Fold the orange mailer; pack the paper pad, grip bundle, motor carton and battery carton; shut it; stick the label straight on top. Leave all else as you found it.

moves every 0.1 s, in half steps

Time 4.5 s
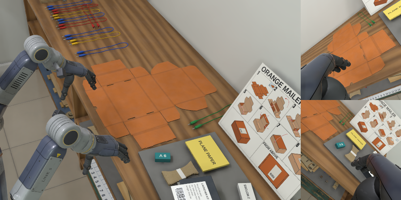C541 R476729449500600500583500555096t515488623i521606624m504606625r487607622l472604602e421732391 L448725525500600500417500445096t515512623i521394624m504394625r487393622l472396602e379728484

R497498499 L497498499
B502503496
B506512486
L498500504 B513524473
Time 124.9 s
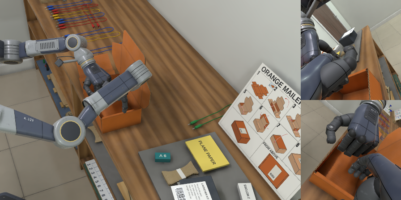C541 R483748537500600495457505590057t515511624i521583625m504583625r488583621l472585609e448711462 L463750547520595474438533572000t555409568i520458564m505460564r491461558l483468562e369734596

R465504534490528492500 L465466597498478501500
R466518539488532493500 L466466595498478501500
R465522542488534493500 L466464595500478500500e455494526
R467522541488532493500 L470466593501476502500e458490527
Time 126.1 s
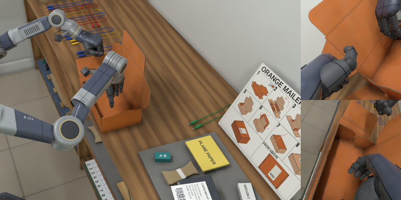C541 R474752547503598483486517597057t515511624i521583625m504583625r488583621l472585609e446715464 L458746605529596494405529514000t555409568i520458564m505460564r491461558l483468562e349735604

L521510562503474501500e512490507
L533506548503482501500e527484509
L538502530
L538500518
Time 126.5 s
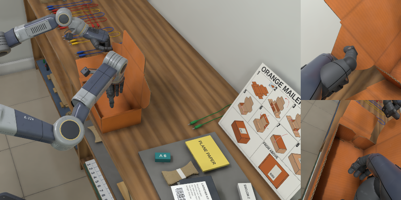C541 R474752547503598483486517597057t515511624i521583625m504583625r488583621l472585609e446715464 L465747615529596498404529504000t555409568i520458564m505460564r491461558l483468562e353732605

L532500513
L522498508500498500500
L491496494
L455496479501502497500
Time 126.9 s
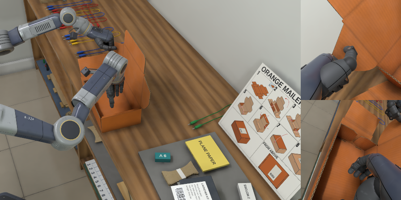C541 R474753547503598483486517597057t515511624i521583625m504583625r488583621l472585609e446715463 L467747615529596498404529504000t555409568i520458564m505460564r491461558l483468562e356730606

L428494470500508496500
L415490467497514492500e431536482
L411486465497524488500e428536477
L408484464495530484500e434536468
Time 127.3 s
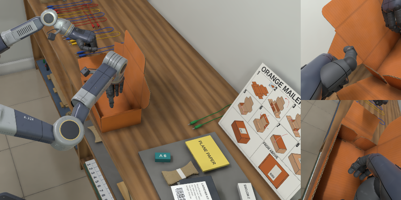C541 R474752547503598483486517597057t515511624i521583625m504583625r488583621l472585609e446715463 L449745608536593493408536515000t555409568i520458564m505460564r491461558l483468562e342739602

L408482464494534483500e442534461
L408482464494534483500e449530461
L408482464494534483500
L411488469494532483500
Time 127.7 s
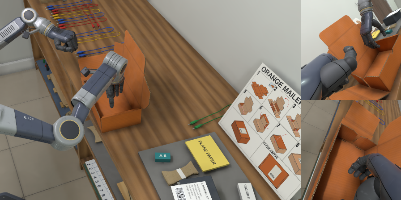C541 R474752547503598483486517597057t515511624i521583625m504583625r488583621l472585609e446715464 L429741601545587479420549534000t555409568i520458564m505460564r491461558l483468562e330746592

L429520493492528484500
L448556519489524483500
L457572530487522484500
L458574534487520484500
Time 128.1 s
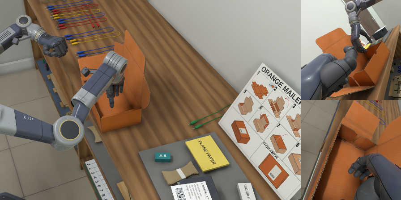C541 R474752547503598483486517597057t515511624i521583625m504583625r488583621l472585609e446715464 L418753605551579465434562543000t555409568i520458564m505460564r491461558l483468562e326751585

L460574533487518484500e500494512
L462566529490516485500e501488521
L475540516495510492500
L491512504
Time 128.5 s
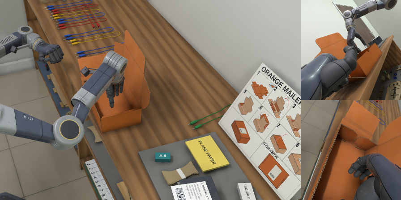C541 R474752548503598483486517597057t515511624i521583625m504583625r488583621l472585609e446715464 L412764610554571455444570544000t555409568i520458564m505460564r491461558l483468562e327749587

hold
hold
hold
Lt509505506i500505512m500501505r500502502
Lt521525523i500499540m500500522r500507511l500500503
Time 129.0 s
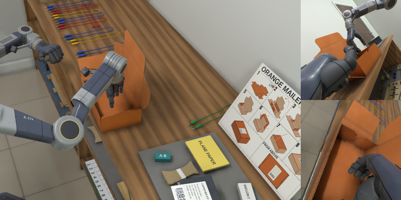C541 R474752547503598483486517597057t515511624i521583625m504583625r488583621l472585609e446715464 L412764610553572455444570544000t557410569i520460566m505460564r491461558l483468562e327749587

Lt514553543i501470560m499474553r498493546l496496525
Lt482577550i505439549m499441556r496458563l489470545
Lt443579534i503438521m499442537r493434553l486437535
Lt444555514i498463500m500461510r497443522l494437516
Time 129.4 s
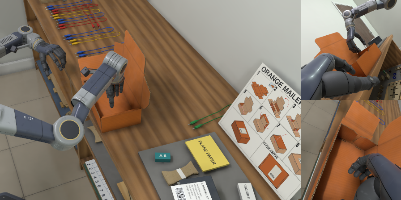C541 R474752547503598483486517597057t515511624i521583625m504583625r488583621l472585609e446715464 L412764610553572455444570544057t552484624i524409628m504414626r486429621l469442608e327749587

Lt465529499i497485496m500480499r501472501l503459498
Lt490511497r502486498l504484494
Lt496504499l502492496
Rt510509500i500491500m500491500r499491500l500494500 Lm500498500l501494497
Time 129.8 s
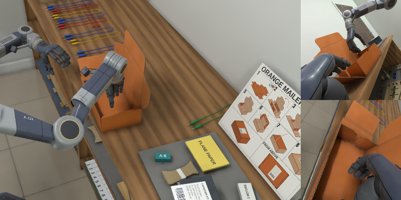C541 R474752547503598483486517597057t515511624i521583625m504583625r488583621l472585609e446715464 L412764610553572455444570544096t517512623i521395624m504394625r487395622l472400604e327749587

Rt517519501i501493502m500492503r498490502l498484502 Ll500496498
Rt517527497i501483498m500484496r498484497l499484501
Rt513536488i501484497m501484495r500484496l500485500
Rt509537481i500484496m501484494r501484495l503486498
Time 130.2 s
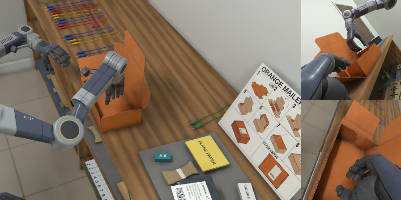C541 R474752547503598483486517597014t533537621i522566624m504567623r486567620l471568611e446715464 L412764610553572455444570544096t515512623i521394624m504394625r487394622l472396602e327749587

Rt505534477i499485494m501486493r502486494l504486497
Rt501528476i499485493m501486492r502486493l504487496
Rt498522480i499486493m500487492r502487492l505488495
Rt498514486i498487492m500488491r501488491l505488494
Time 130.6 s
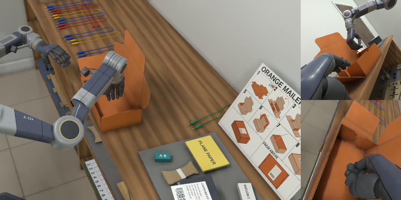C541 R474752547503598483486517597000t537576594i522548617m505549614r489549612l476551606e446715464 L412764610553572455444570544096t515512623i521394624m504394625r487394622l472396602e327749587

Rt499507492i498487491m500489490r501488491l504489493
Rt499506494i497488490m500489489r501489490l504489493
Rt498506495i497488490m500490489r501490490l504490492
Rt501504495i499492491m500491488r501491489l506491491
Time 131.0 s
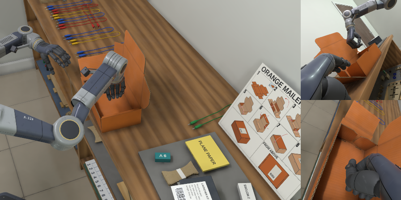C541 R474752547503598483486517597000t539582590i519535607m505536601r490535600l479535597e446715464 L412764610553572455444570544096t515512623i521394624m504394625r487394622l472396602e327749587

Rt508502492i500496494m501492488r502492489l507495492 B501502500
Rt510503491i500498495m501494489r501493488l507498494 B504510500
Rt509503491i500498495m500497491r501494488l506500496 B510522500
Rt507504490i500499495m500499493r500496490l505501496 B514532500
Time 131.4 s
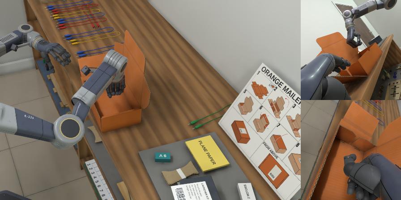C541 R474752551503599484486517598000t548585581i519530599m506527587r492526587l483528588e446715468 L412763613553572455444569545096t515512623i521394624m504394625r487394622l472396602e327749592

Rt506504491i500499495m500501494r500498491l504501497 B514532501
Rt504504492i500500495m500501495r500499493l504501497 B509521501
Rt503503494i500500495m500502495r500500493l504501497
Ri500500495m500502495r499500494l504501497
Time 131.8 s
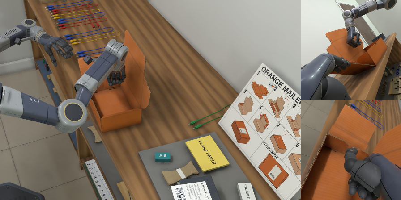C541 R474753565503598482486518597000t554590571i519530592m505528580r493525578l484528585e447715479 L412765627553571454443570543096t515512623i521394624m504394625r487394622l472396602e327749602

Rt501501497i500500495m500502495r499501494l504501497
Ri500500495m500502496r499501495l503501497
Ri500500495m500503496r499501495l503501497
Ri500501495m500503496r499502495l503501497
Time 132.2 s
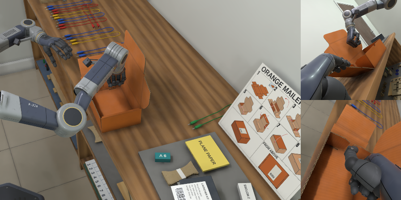C541 R474753562503598483486517597000t555591568i519530586m506531574r492528572l485528582e446715478 L412764624553572455443570544096t515512623i521394624m504394625r487394622l472396602e327749602

Ri500501495m500503496r499502495l503501497
Ri500501496m500503496r499502495l503501497
Ri500501495m500503496r499502496l503501497
Ri500501495m500503496r499502496l502501497
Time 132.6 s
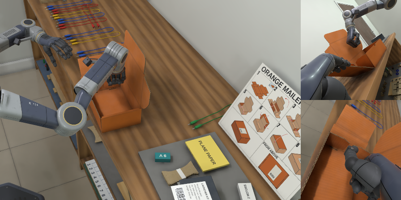C541 R474752562503598483486517597000t555591568i519531580m506536568r491531566l486527579e447715479 L412764624553572455444570544096t515512623i521394624m504394625r487394622l472396602e327749602

R498516489i500502496m500503497r499503496l502502497 L504486488502496503500t500490501i500507501m500508500r500507500l500506503
R498548468500502500500i500502496m500503497r499503496l502502497 L516460461507488507500t500486501i500512501m500513500r500511500l500509505
R501574450i500502496m500503498r499503496l502502497 L525438439509482511500t500486501i500513501m500512500r500511500l500510505
R501582442501502502500i501502496r499503496l502501496 L528428429510482512500i500512500m500512500r500511500l500511503
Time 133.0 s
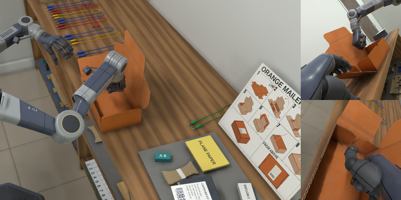C541 R474762557503598483487518598000t555591568i519533574m505539564r490535562l486528575e444721473 L415757618553576462437565542080t515500625i521406625m504405625r487404622l472405607e325753595

R500580448i501502496 L533434436511480514500i500511500m500512500r500511500l500510502
R498570461500502500500i501503497l501501497e481532470 L541446450510478512500t500498498i500504500m500505500r500510500l500505501
R498556475i500503497l501502497 L553456464509476513500t500497499i500504500m500505500r500504500l500502500
R498542489i500503497r500500499l501502497 L566466477505474516500t500495500r500503500e513486539
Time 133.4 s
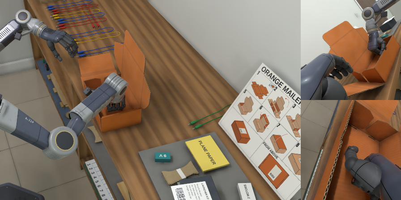C541 R474777548502599483488517598000t555591568i520537569m505540564r490538559l487529572e439729466 L424745607549584477424554535065t515495624i521414626m504414625r487415622l472414609e327754593

R498536497i500503497l501502497 L573472484504474514500t500495500e523478554
R499534498i500503497l501501496 L575476487506472513500t500493500i500503500m500502500e535474558
R499524498i501503497l501502496 L578478492505474511500t500498500i501501500m500501500e548470557
R500514496i501503497 L583486499504480507500t500499500e557468551
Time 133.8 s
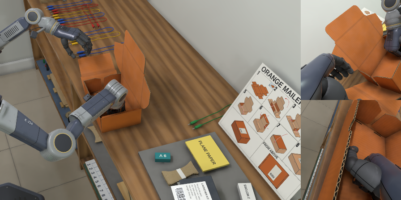C541 R474783548503599484488516598000t555591568i520540565m505540563r490539558l487530569e438731466 L441739605543590489413544521056t515488624i521418626m504417625r487416622l472415609e334748605

R500514496m500501502l500502497 L589496509502484503500t500501500e561468544
Rm500501503l500502497 L592504517501488502500
Rm500502504l500502496 L581504519500492500500
Rm500503505 L559504517
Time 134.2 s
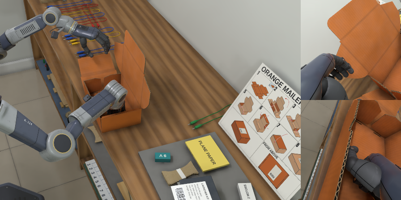C541 R474783548503599485488516598000t555591568i521542564m505540563r490539558l486531567e438731466 L459739608542591493410542513057t515489624i521417626m504417625r487416622l472415609e348741613

Rm500503506l500501496 L540502517
Rm500503506l500501496 L531502515
L531500515
Rl500502497 L533500514m500499500
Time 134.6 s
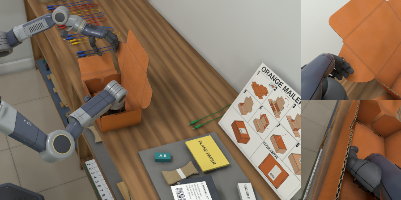C541 R474783548503599485488515598000t555591568i521542564m505541565r490539557l485532564e438731466 L467739611542591494410542513056t515489624i521417626m504418625r487417622l472415609e354738615

Rm501502503l500502497 L510500505
Rm501502502l500502497 L457498489500502500500m499498500
Rm501501500l500502496 L418496477500504500500e439530482
L405496471500506500500e430534476
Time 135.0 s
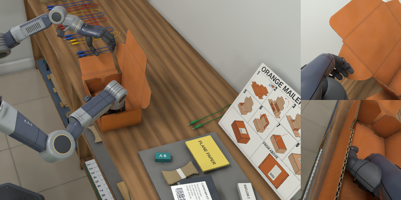C541 R474783548503599485488515598000t555591568i521542563m506541565r490539557l484533563e438731466 L460739609542590493411543514057t515489624i521417626m504417625r487417622l472415609e348740614

Rm500500499 L404502476499510498500e430536464
Rm499499499l500502497 L402514492497520492500e428540451
Rm498499500l500502497 L401522502495528489500m501500500
Rm498499501l500502497 L402522503494530487500
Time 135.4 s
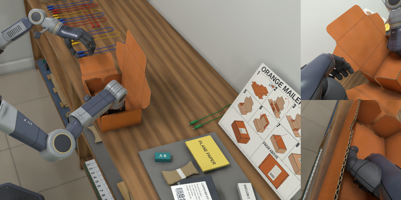C541 R474783549503599485488515598000t555591568i521542563m505540563r491539557l483534561e438731466 L439741607546588486416548525057t515489624i521417626m504417625r487417622l472415609e333749603

Rm498500503l500502497 L404522502493530485500
Rm499501503l500502497 L405526504495530484500
Rm501503504l499502497 L419538507493530485500
Rm502504503l499502497 L445562511490528485500
